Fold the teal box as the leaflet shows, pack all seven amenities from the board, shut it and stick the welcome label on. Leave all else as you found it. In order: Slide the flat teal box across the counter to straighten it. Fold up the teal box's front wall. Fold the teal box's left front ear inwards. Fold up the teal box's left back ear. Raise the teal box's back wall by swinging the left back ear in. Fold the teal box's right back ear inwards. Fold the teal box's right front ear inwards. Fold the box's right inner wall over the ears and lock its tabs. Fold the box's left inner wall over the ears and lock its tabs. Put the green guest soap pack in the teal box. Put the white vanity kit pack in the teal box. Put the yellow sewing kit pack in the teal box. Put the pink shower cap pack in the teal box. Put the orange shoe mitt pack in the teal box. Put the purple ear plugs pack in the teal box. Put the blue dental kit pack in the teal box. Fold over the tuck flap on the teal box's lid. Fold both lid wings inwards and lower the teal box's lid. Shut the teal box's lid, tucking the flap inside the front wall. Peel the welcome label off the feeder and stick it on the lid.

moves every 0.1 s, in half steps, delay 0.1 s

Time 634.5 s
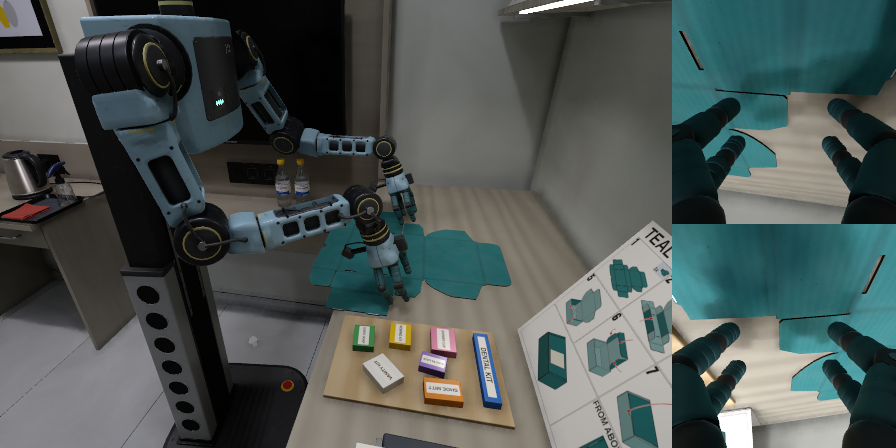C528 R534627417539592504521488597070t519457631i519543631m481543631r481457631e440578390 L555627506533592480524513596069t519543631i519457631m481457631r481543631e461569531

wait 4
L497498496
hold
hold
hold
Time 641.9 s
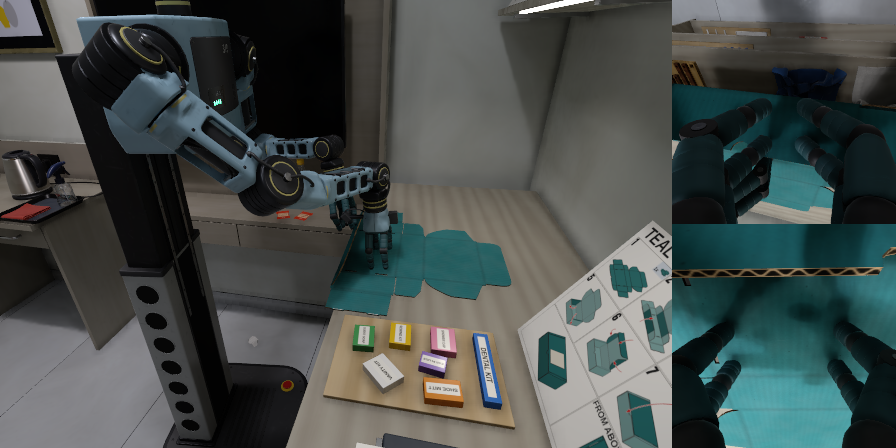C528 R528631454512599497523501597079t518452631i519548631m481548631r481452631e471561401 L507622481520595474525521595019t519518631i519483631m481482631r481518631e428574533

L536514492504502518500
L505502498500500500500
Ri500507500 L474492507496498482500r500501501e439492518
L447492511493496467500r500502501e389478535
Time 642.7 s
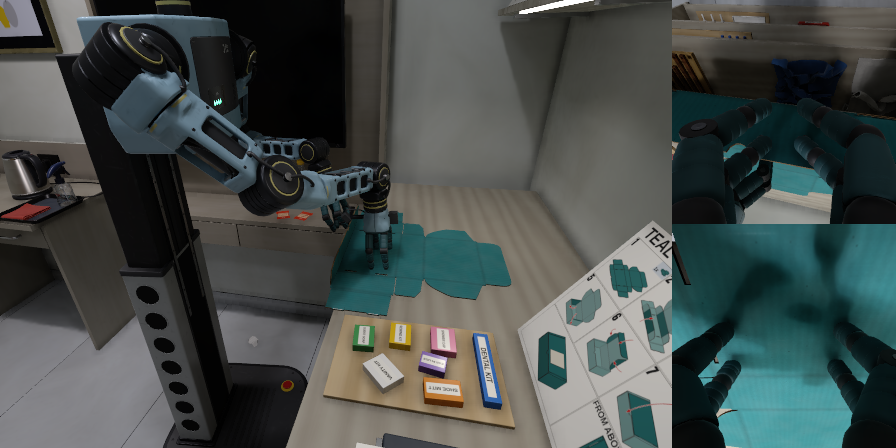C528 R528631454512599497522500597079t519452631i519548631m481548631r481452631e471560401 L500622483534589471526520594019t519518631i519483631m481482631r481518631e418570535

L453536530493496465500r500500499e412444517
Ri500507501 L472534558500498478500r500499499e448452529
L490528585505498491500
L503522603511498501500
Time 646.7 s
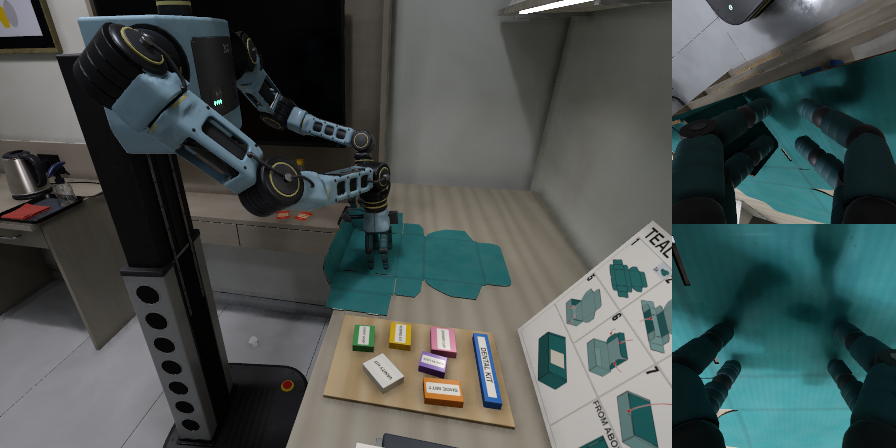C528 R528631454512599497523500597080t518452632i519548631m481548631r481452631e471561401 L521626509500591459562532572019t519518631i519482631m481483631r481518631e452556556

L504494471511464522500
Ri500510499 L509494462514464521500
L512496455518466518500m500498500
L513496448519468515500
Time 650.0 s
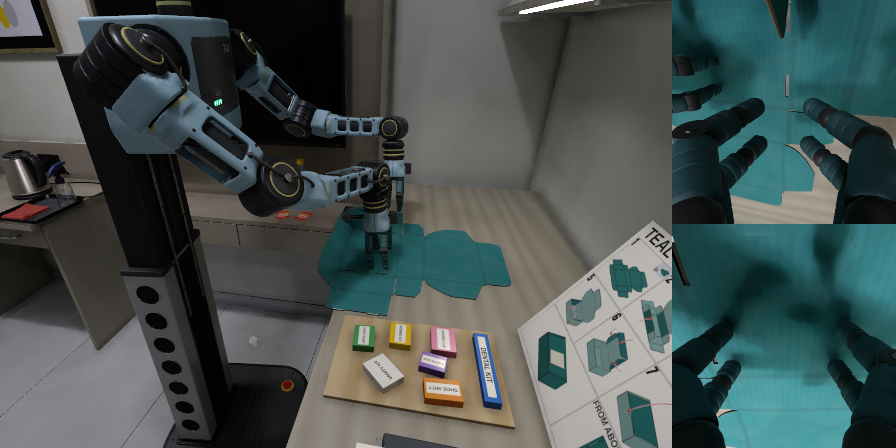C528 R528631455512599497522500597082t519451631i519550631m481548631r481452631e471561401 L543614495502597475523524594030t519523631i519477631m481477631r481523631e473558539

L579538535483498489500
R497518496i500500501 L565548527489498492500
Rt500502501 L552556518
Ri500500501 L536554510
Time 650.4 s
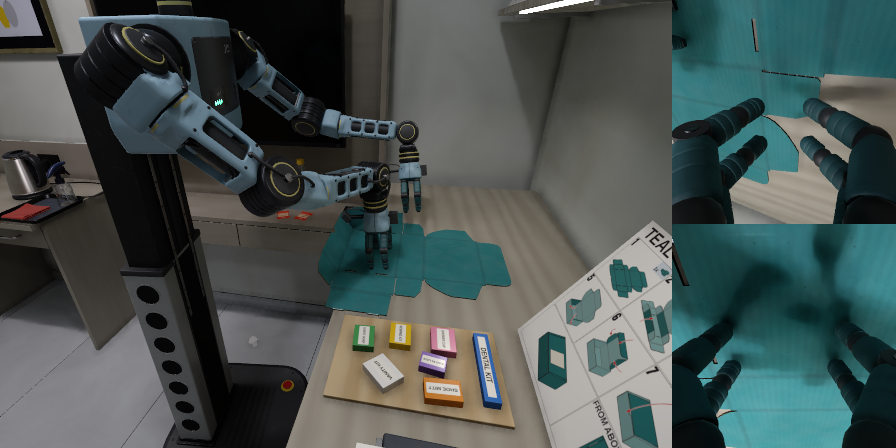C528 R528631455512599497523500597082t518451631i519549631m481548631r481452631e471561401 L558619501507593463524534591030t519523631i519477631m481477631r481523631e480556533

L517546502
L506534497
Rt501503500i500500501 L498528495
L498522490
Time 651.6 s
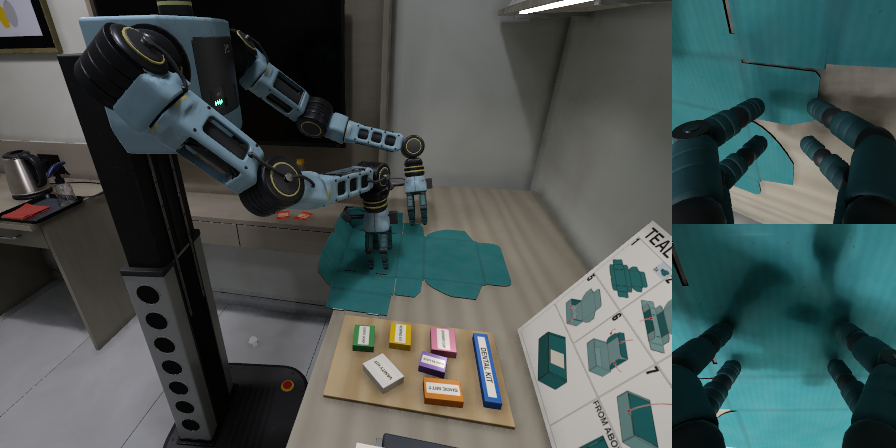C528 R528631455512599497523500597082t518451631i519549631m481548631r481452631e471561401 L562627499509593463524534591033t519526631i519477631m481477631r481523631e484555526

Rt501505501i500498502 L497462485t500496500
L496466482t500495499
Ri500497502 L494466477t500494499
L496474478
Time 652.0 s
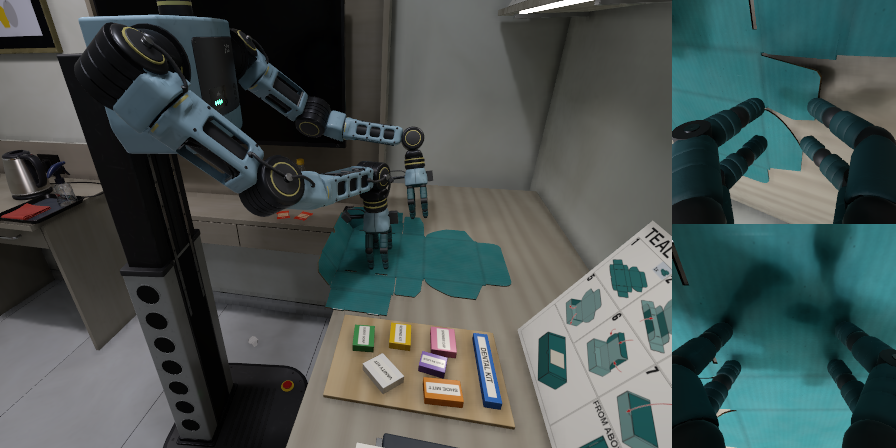C528 R528631455512599497522500597082t519451631i519549631m481548631r481452631e471561401 L561621497509593463524534591033t519526632i519477631m481477631r481523631e482555529

Rt500505500i500497501 Lt500493499
Rt500506500 L498496490t500493499
Lt500492498
Rt500506501i500496501
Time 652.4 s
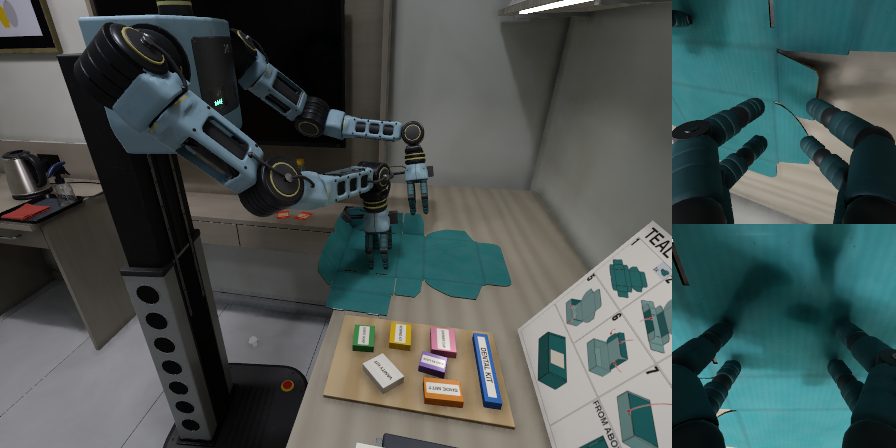C528 R528631455512599497522500597082t519451631i519549631m481548631r481452631e471561401 L561617495509593464524533591032t518525632i519477631m481477631r481523631e482555530

hold
Lt500494499
L497502492
Ri500496501 L497496485
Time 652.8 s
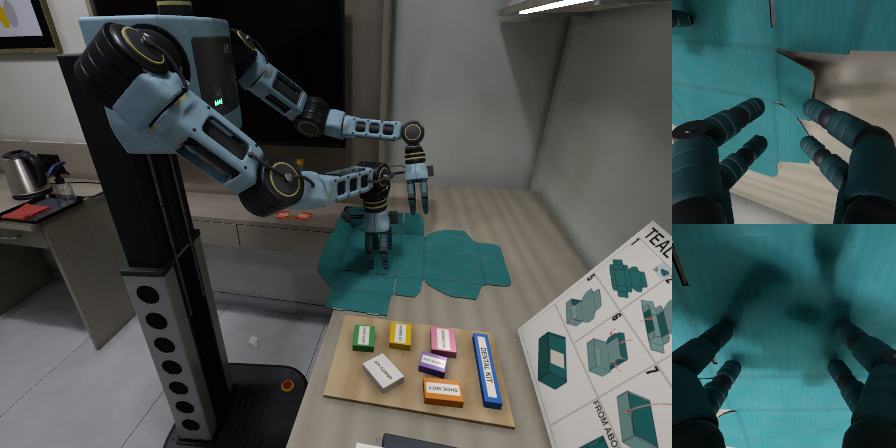C528 R528631455512599497523500597082t518451631i519549631m481548631r481452631e471561401 L561617495509593464524533591029t518522630i519477631m481477631r481523631e482555530

Rt501507501i500495501 L494492477
L494488472t500496500
L497490480
Ri500495502 L500496500497500501500t501498500
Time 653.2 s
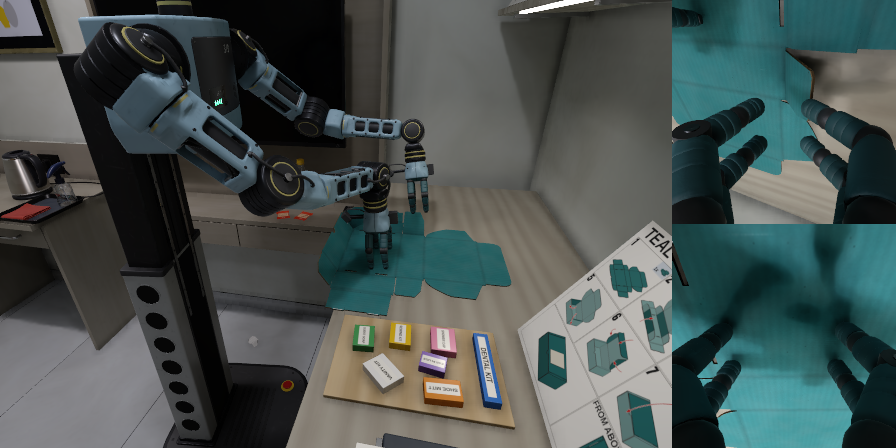C528 R528631455512599497522500597082t519451631i519549631m481548631r481452631e471561401 L560615492509593464524533591028t518521630i519477631m481477631r481523631e481556530

Rt500507501 L506508523
Rt500507501i500494502 L510522546t501501501
L512538551t500503501
Ri500493502 L509552543t500504500
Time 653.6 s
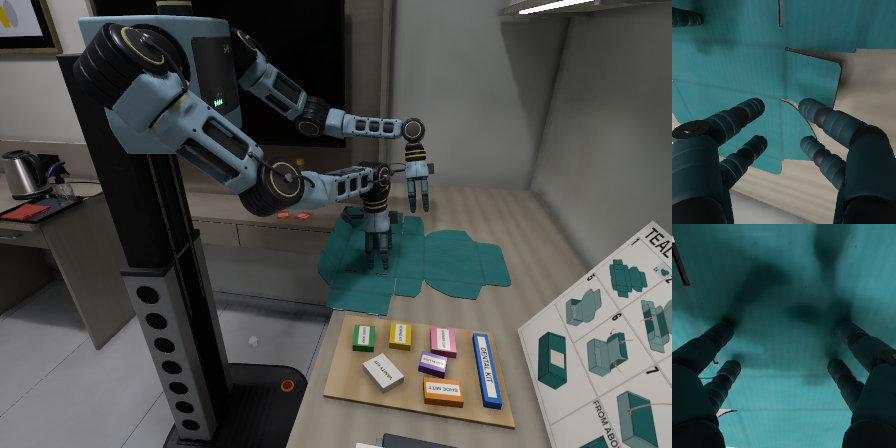C528 R528631455512599497522500597082t519452631i519550631m481548631r481452631e471561401 L561615494508592463524534591026t519519631i519477631m481477631r481523631e482555530

L506558528
Ri500493502 L502558513
Ri500492501 L499548497
Rt501507501 L497530485
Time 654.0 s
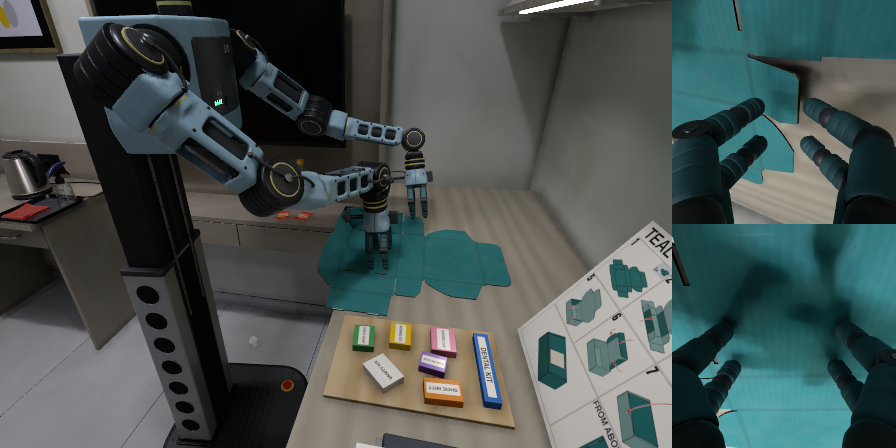C528 R528631455512599497523500597081t518452631i519549631m481548631r481452631e471561401 L562624500508592462524535591030t519523631i519477631m481477631r481523631e484554528

L494510472
L493490465
Ri500492501 L491476461503500499500
Rt500508501 L490466459503500499500
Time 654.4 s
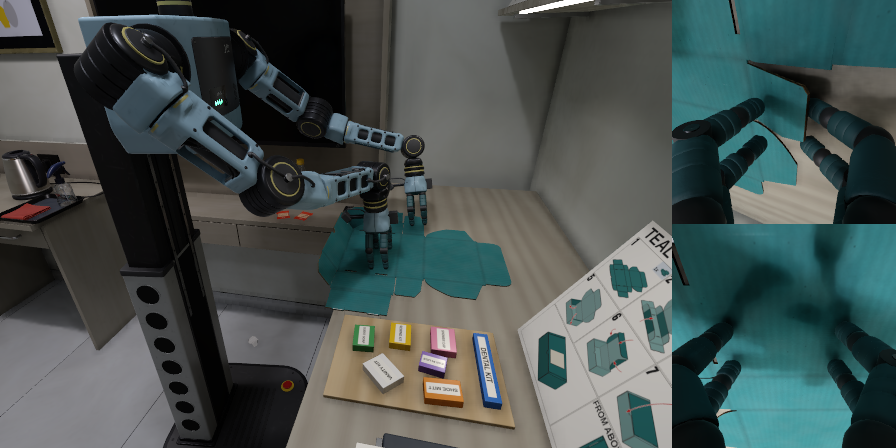C528 R528631455512599497522500597082t519451631i519549631m481548631r481452631e471561401 L561628497509592463524534591030t519523631i519477631m481477631r481523631e484556526

Ri500491502 L488464458505500498500
L491464452505500498500t499500501
L490472450507500499500
L488480446509500500500
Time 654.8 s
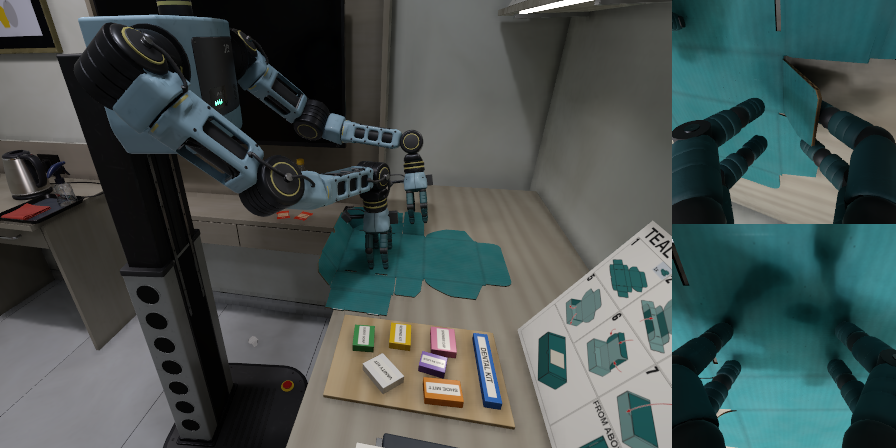C528 R528631455512599497523500597081t519451631i519549631m481548631r481452631e471561401 L560622490510593466524531592031t519524631i519477631m481477631r481523631e481557527

Ri500490501 L488490444510498498500t500498500
Rt501509500 L488500442508498497500
L488512444508500497500t500497499
L489522447508500497500
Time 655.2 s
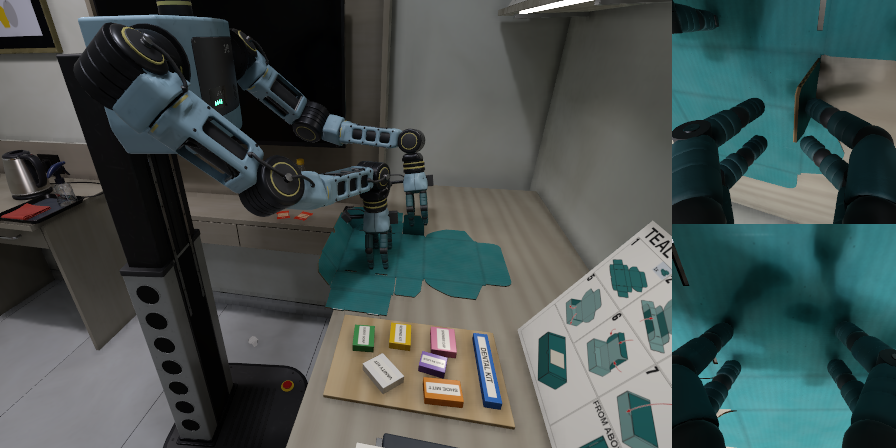C528 R528631455512599497523500597081t518451631i519549631m481548631r481452631e471561401 L557619481511595471524526594031t518524632i519477631m481477631r481523631e481558525

L491528452510500498500
Rt500506501 L492532460
L493532469507498499500
Ri500490502 L494530477505500498500
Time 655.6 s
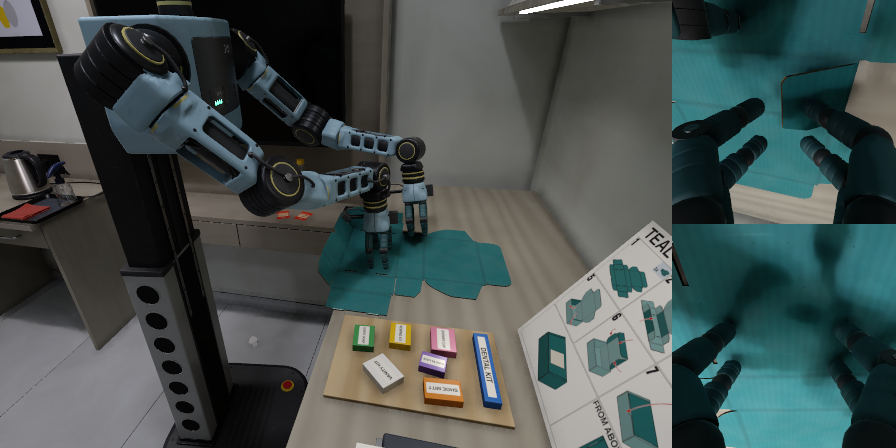C528 R528631455512599497523500597079t519454631i519549631m481548631r481452631e471561401 L556624473512596476524521595030t518523631i519477631m481477631r481523631e482560520

Rt500505501 L496524487
Ri500489502 L497514492503500499500
Lt501499500
Rt500504501 Lt501500500
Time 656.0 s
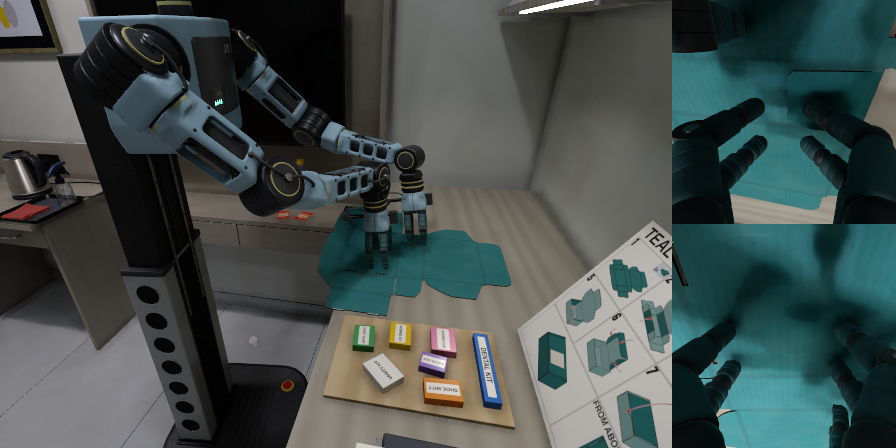C528 R528631455512599497523500597079t519453631i519549631m481548631r481452631e471561401 L555628470513597478524518595029t518522631i519477631m481477631r481523631e482560517

hold
hold
Ri500490501 L498480499
Rt500504501 L498454499t500501501
L501434503501500503500
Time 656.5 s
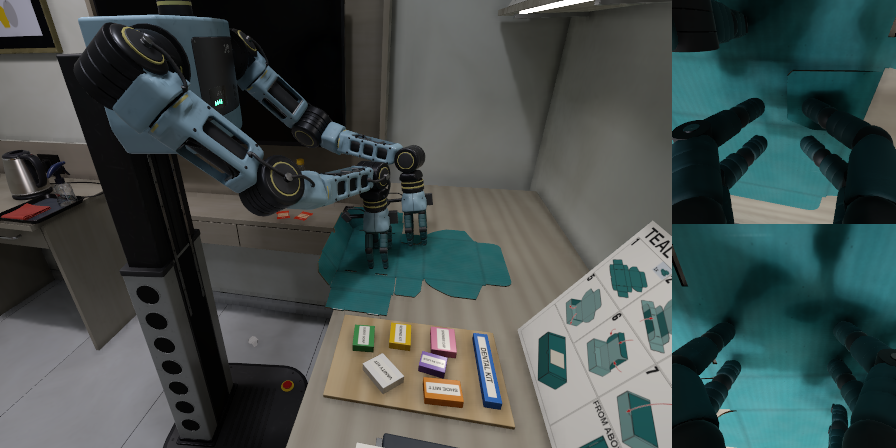C528 R528631455512599497523500597079t519453631i519548631m481548631r481452631e471561401 L555627470513597479524518596029t519522631i519477631m481477631r481523631e482560516

L502428505505500507500
L503432515514500516500
Rt500504501 L502440526522500523500
Rt500504500 L496458546525502526500
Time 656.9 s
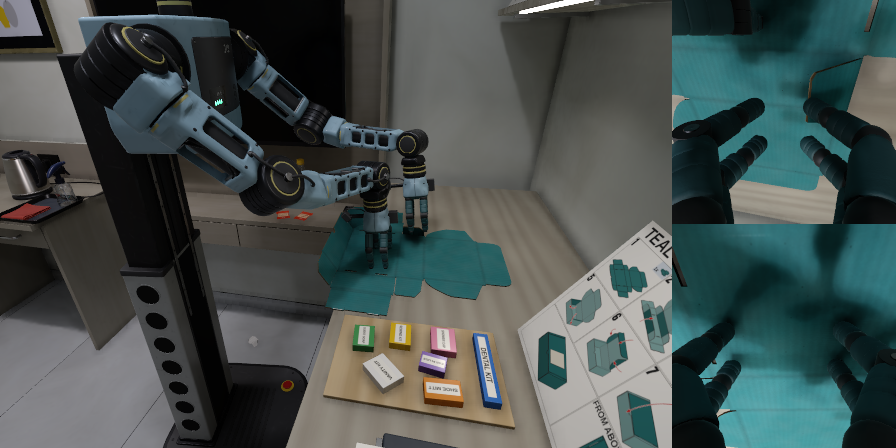C528 R528631455512599497523500597079t519452631i519547631m481548631r481452631e471561402 L555616471510598482523516596030t519523632i519477631m481477631r481523631e484558519

L491476565525502526500
Rt500503500i500491501 L485490580523502525500
L484496582522500523500
L489498560516500517500
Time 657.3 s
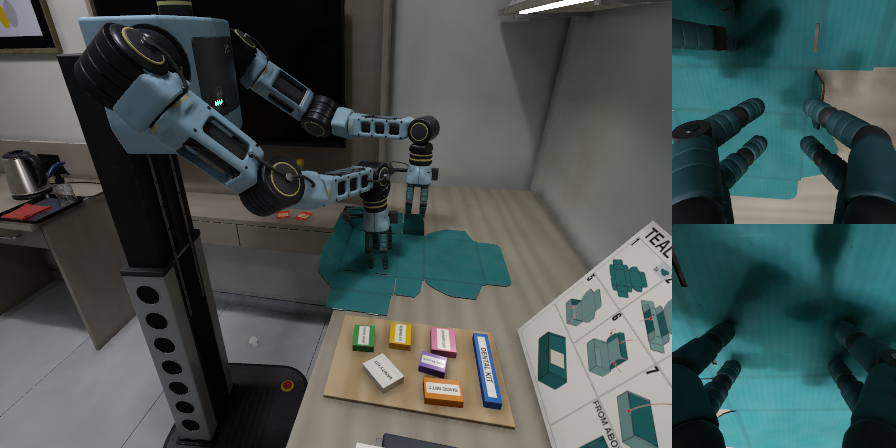C528 R528631455512599497523500597079t519453631i519548631m481548631r481452631e471561401 L554611481495600495522506597030t519523632i519477631m481477631r481523631e488552518

hold
hold
hold
hold
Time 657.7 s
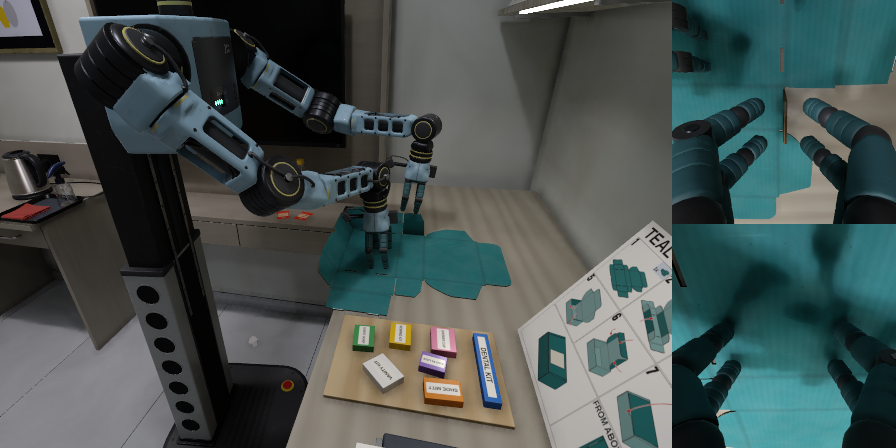C528 R528631455512599497523500597079t519452631i519547631m481548631r481452631e471561401 L552610488488599502522501597030t519523632i519477631m481477631r481523631e490551519

L498514499
Ri500492501 L498530499
Rt500502501 L498542499
L500544500
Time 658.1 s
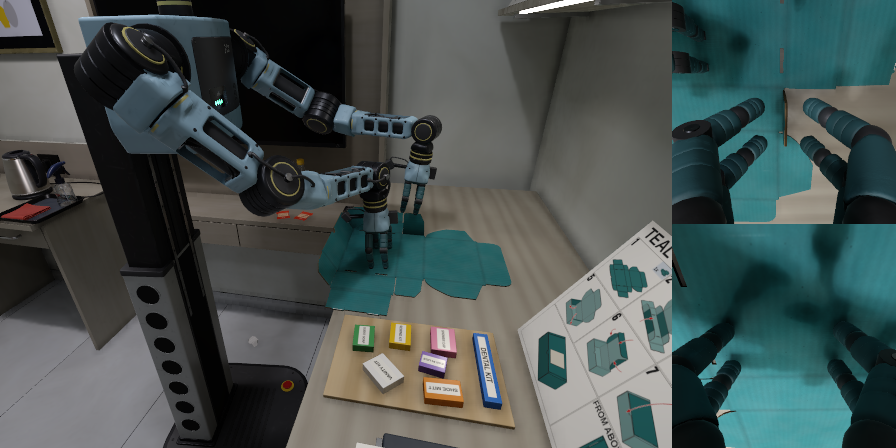C528 R528631455512599497523500597079t519452631i519548631m481548631r481452631e471561401 L552612488488599502522501597030t519523632i519477631m481477631r481523631e490551519

L500544500
L501540498
L499528497
hold
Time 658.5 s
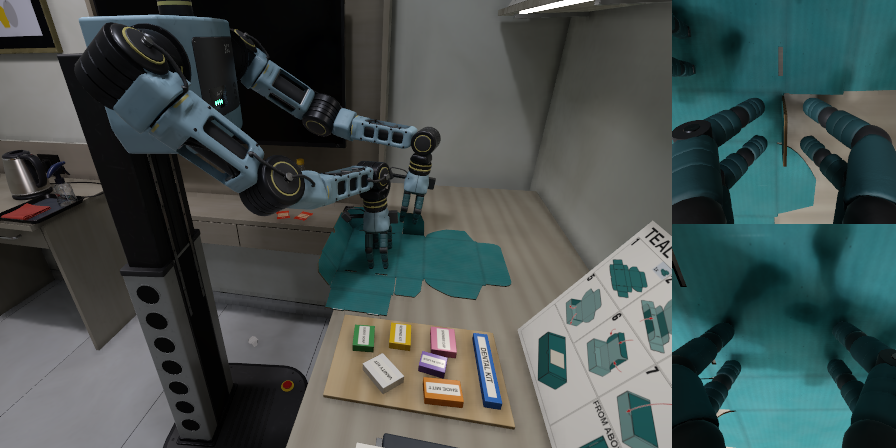C528 R528631455512599497523500597079t519452631i519547631m481548631r481452631e471561402 L552620489487599502522501598030t519523632i519477631m481477631r481523631e489552516

hold
Ri500493502
hold
hold
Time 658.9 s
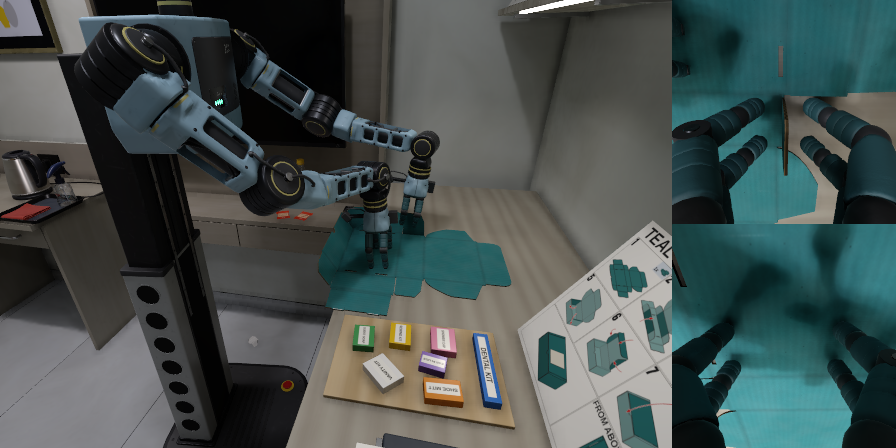C528 R528631455512599497523500597079t519452631i519547631m481548631r481452631e471561402 L552622488488599502522501597030t519523632i519477631m481477631r481523631e489552515

hold
Ri500493501 Lt500510499i500491500m500507500r500493500
Lt500522501i500486501m500513496r500487496
Lt500524500i500486501m500513496r500487496
Ri500494501 Lt500520499i500486500m500513495r500487495
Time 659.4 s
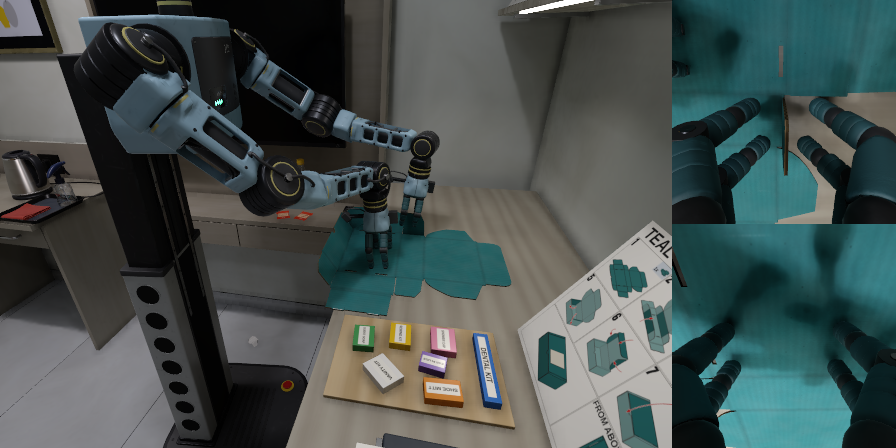C528 R528631455512599497523500597079t519452631i519548631m481548631r481452631e471561401 L552622488488599502522501597045t519532632i519471631m481482631r481518630e489552515

Lt500510499i500486500m500513495r500487495
Rt500501500 Li500486499m500512494r500488494
Lm500512493r500488493
L501500498
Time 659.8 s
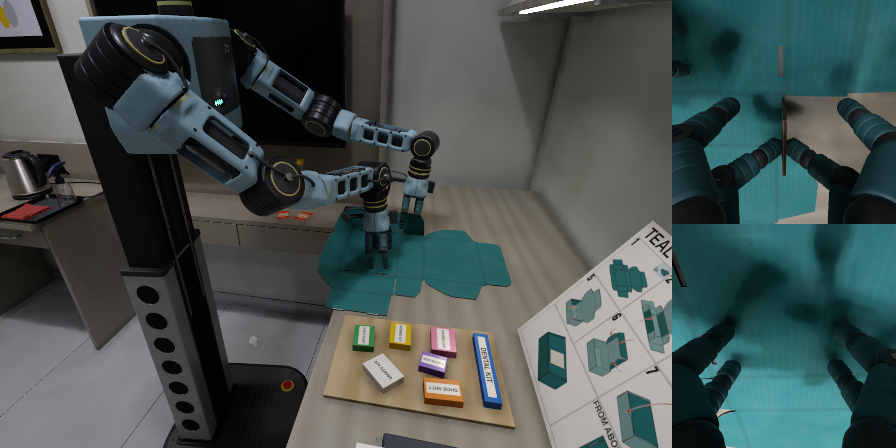C528 R528631455512599497523500597079t519452631i519548631m481548631r481452631e471561401 L552622488488599502522501597080t519551631i519454632m481493627r481507627e489552515

hold
hold
Rt500501501
Ri500495501
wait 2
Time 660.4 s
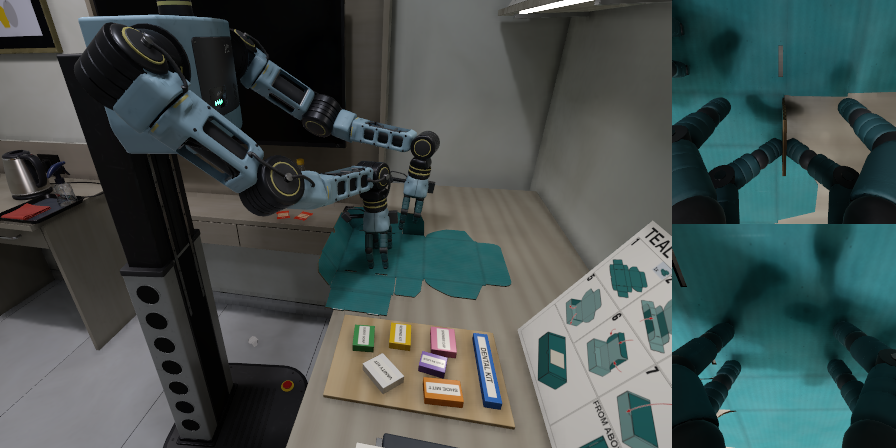C528 R528631455512599497523500597079t519452631i519547631m481548631r481452631e471561401 L552622488488599502522501597086t519551631i519449631m481493626r481507626e489552515

L493498501498500486500
L483496502494500472500
L474496507492500460500
L469496507491500457500
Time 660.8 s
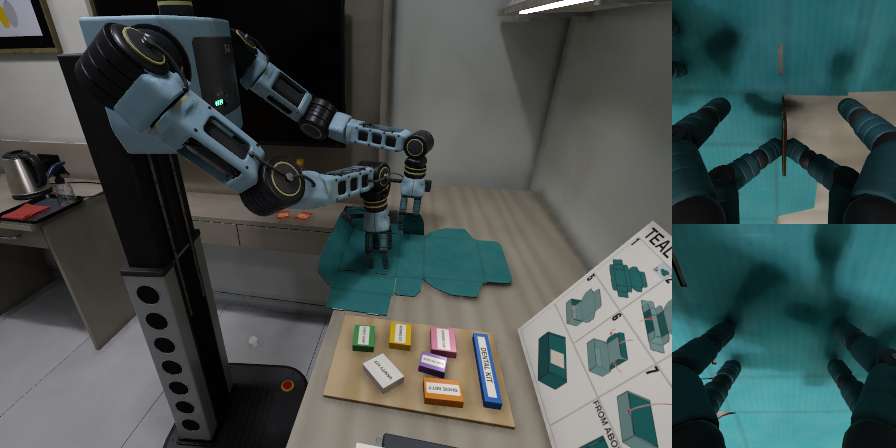C528 R528631455512599497523500597079t519452631i519547631m481548631r481452631e471561402 L551622489497600501522500598086t519551631i519449631m481493626r481507626e486555520

Ri500496502 L469498507491500457500
Rt500501500 L469500504490500459500
L468504506488500458500
L468506506488500458500
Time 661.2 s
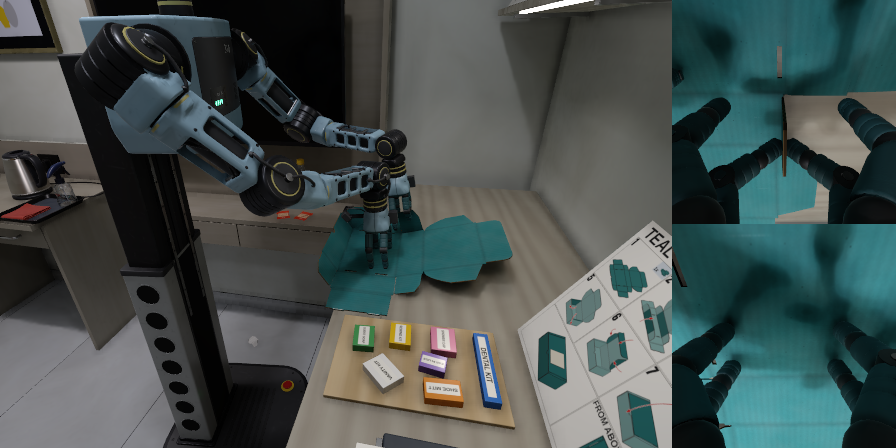C528 R528631455512599497523500597079t519452631i519548631m481548631r481452631e471561401 L547621490523597495522500598086t519551631i519449631m481493626r481507626e473561534

L468508506490500459500
Rt500499500 L468510506490500463500
Ri500496501 L465512507495502475500
L462516507498502490500
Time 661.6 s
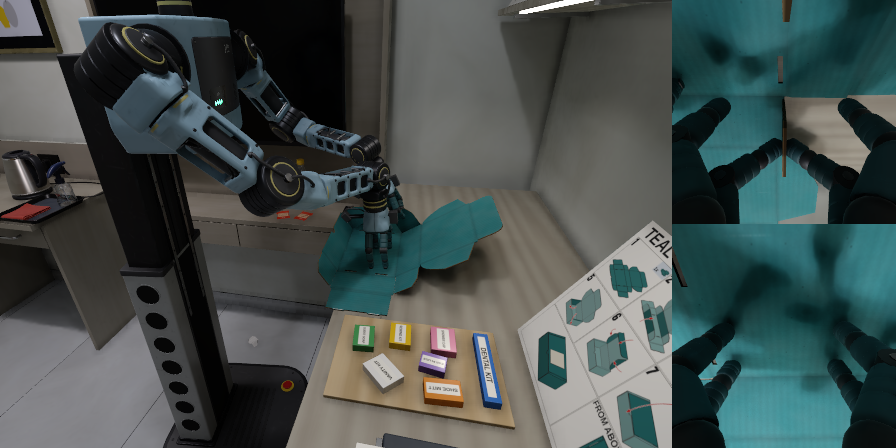C528 R528631455512599498523500597079t519453631i519548631m481548631r481452631e471561401 L543622491545589489522501598086t519551631i519449631m481493626r481507626e461562543

L460520508501500503500
Rt500499501 L460524508502500513500
L462530507505500521500
L467534507507500526500
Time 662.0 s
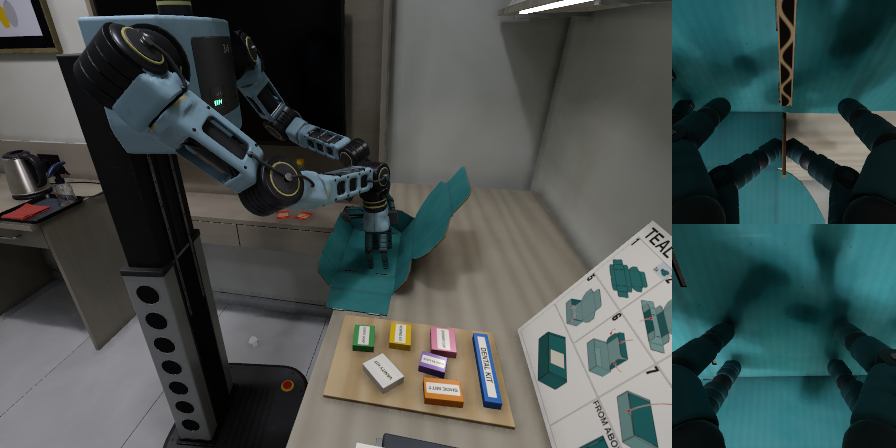C528 R528631455512599497523500597079t518452631i519548631m481548631r481452631e471561401 L537624492545589489523501597086t519551631i519449631m481493626r481507626e456562547

L472538506507500531500
Ri500497501 L477540506507500531500
L485542503507500533500
L492538503508500531500
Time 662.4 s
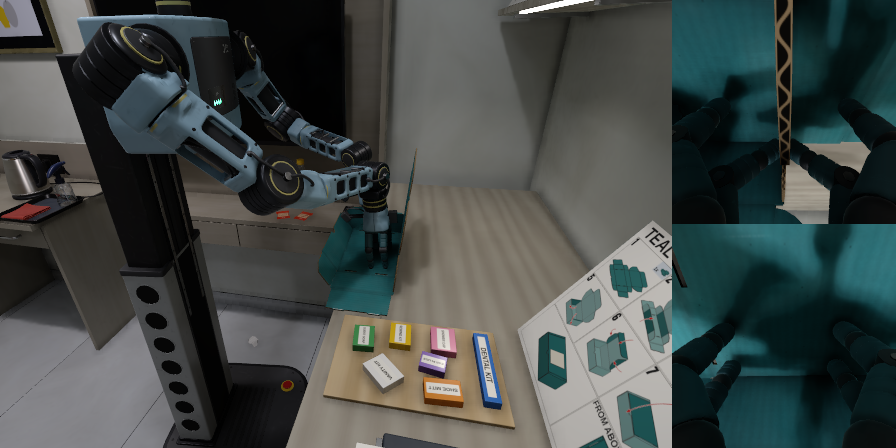C528 R528631455512599497523500597079t518452631i519548631m481548631r481452631e471560402 L531629493531595492523501597086t519551631i519449631m481493625r481507625e457562546

L498528499505500525500
R499518493 L497524501503500515500
R499508493t501498500 L495522502498500499500i500499500
R499494493 L494520503497500485500
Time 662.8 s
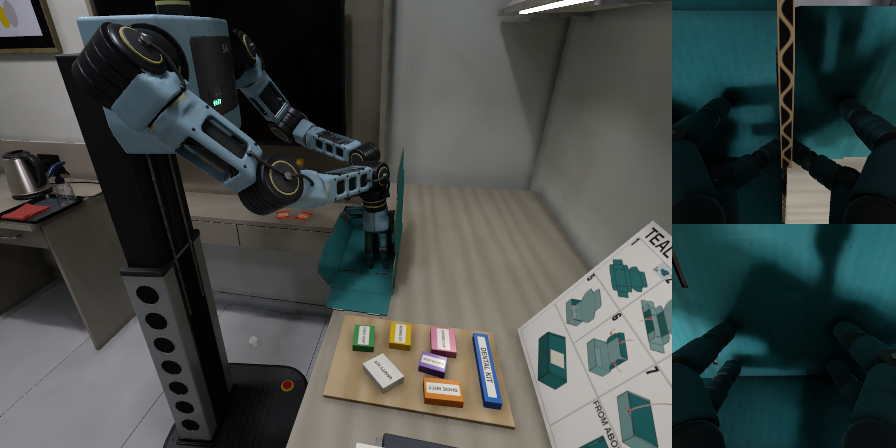C528 R528631455512599497523500597079t518453632i519548631m481548631r481452631e471560402 L531630493521598495523500597087t518552631i519449631m481494624r481507625e461563543

R499482493i500497500 L492518503494500477500
R500472496t500499499i500496500 L492518503493500474500t501499500i500498501
R500474500t500500499i500500499 L493518501494498481500
Rt500501500i500502500
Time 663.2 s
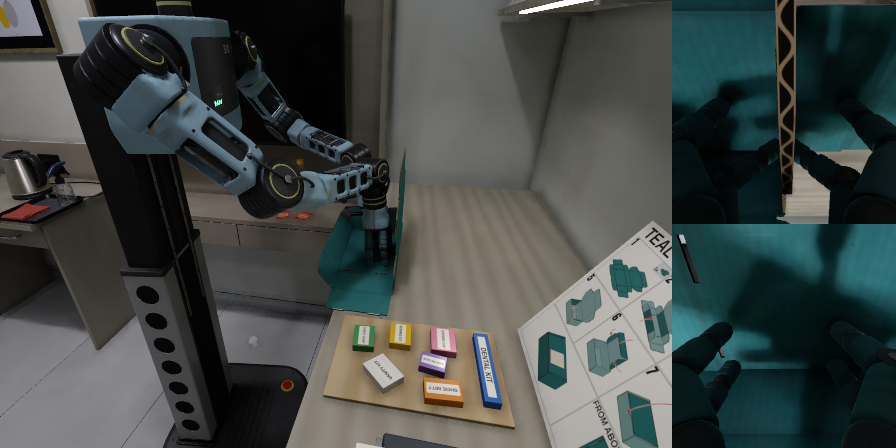C528 R528628454513599496523501597078t519451631i519545632m481548631r481452631e471561400 L531630493533594492523500597087t519552631i519448631m481493626r481508626e457563546

Ri500503500 L496520500498500495500
Ri500502500
hold
hold
hold
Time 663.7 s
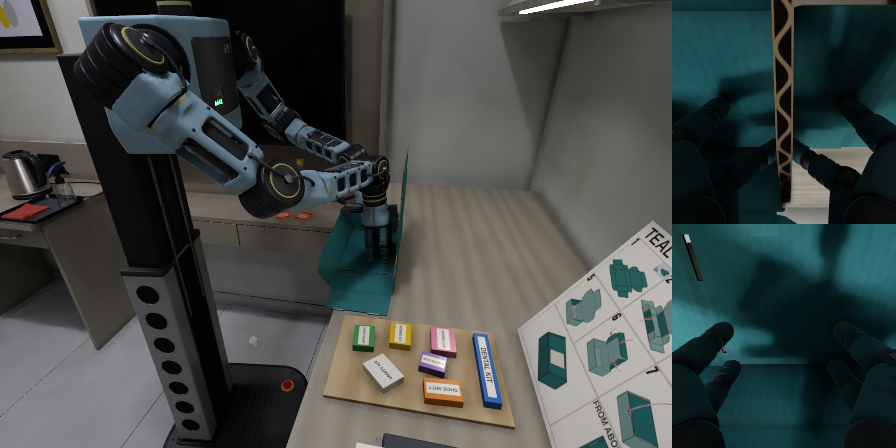C528 R528627454513599496523501597080t519452631i519548631m481548631r481452631e471561400 L531630493536593491523501597088t519552630i519448631m481493626r481507626e455562547

hold
R500502500
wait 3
R497478496t500505500i500495500m500494500r500506500
R494460490503500499500t500511500i500489500m500488500r500512500
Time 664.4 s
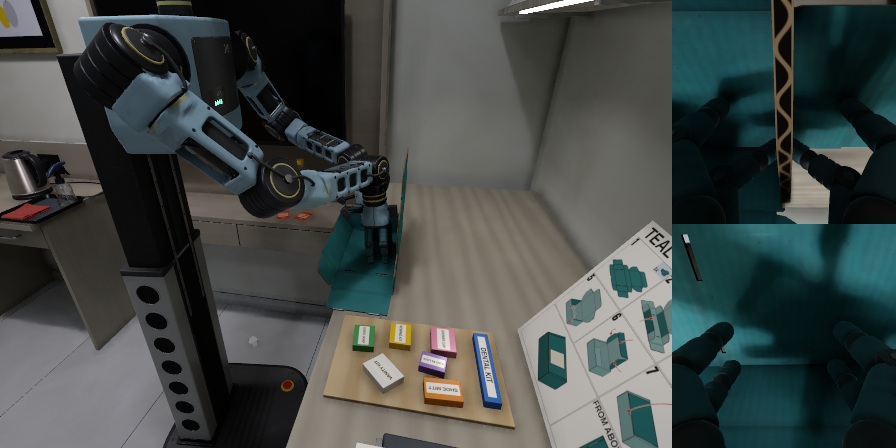C528 R528627454513599496523501597079t519452631i519548631m481548631r481452631e471561400 L531630493536593491523501597088t519552630i519448631m481493626r481507626e455562547

R483456468509500500500t500511500i500489500m500488500r500512500
R472470442516498499500t500511500i500489500m500488500r500512500
R458488412524498501500t500512500i500489500m500488500r500512500
R453500392530498500500t500512500i500488500m500488500r500512500
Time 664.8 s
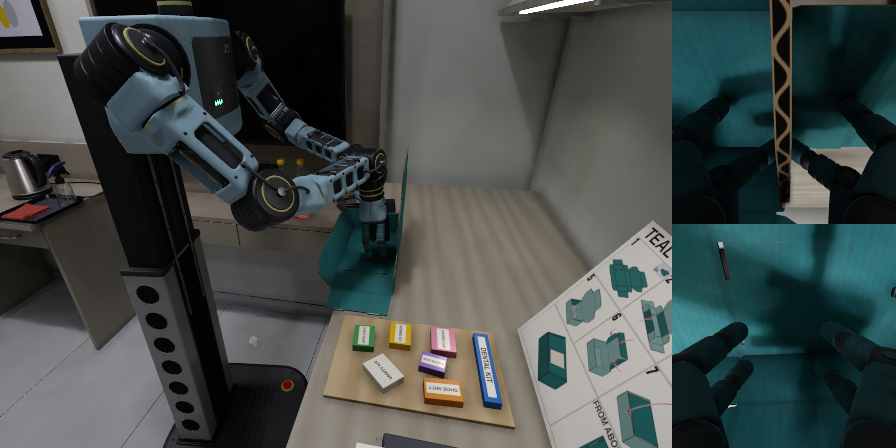C528 R525620449514599502523495597055t519465631i519536631m481535631r481465631e469563392 L531630493536593491523501597088t519552630i519448631m481493626r481507626e455562547

R452506380533498501500t500512500i500488500m500488500r500512500
R458510377536498501500t500513500i500487500m500488500r500512500
R476512377540496501500t500508500i500487500m500489500r500511500
R496512378540496501500t500506500i500494500m500494500r500506500
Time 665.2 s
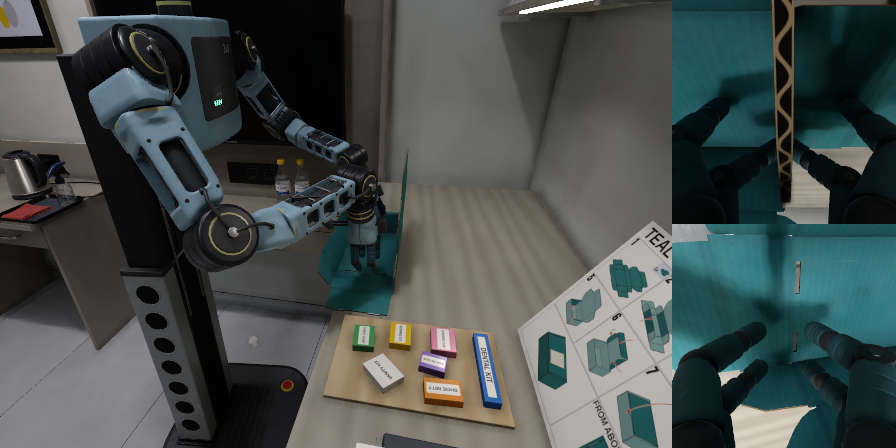C528 R517621430514597521522476595025t519481632i519522632m481521631r481479631e456568368 L531630493536593491523501597088t519552630i519448631m481493626r481507626e455562547

R523512388540496501500t500502499i500497499
R546512402538498500500t500507498i500492497m500492497r500508497
R573512425535498498500t500501499i500498499m500499499r500501499
R591512446530500498500t500505498i500492497m500492497r500508497
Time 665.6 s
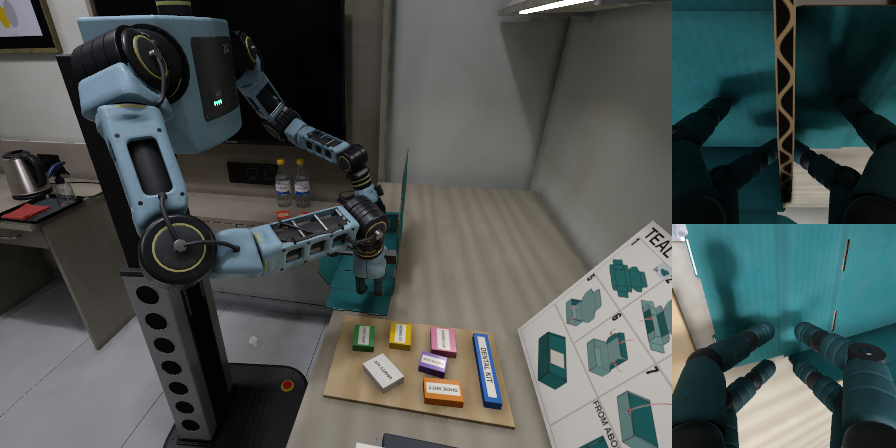C528 R521623412513589543519455587012t519486630i519515630m481514630r481486630e447564353 L530630493536593491523501597088t519553630i519449631m481493626r481508626e455562547

R598512468526500498500t500498501i500501501m500501501r500498501
R595512487521500499500
R576510515514500498500m500503502r500497502
R551508540507500499500
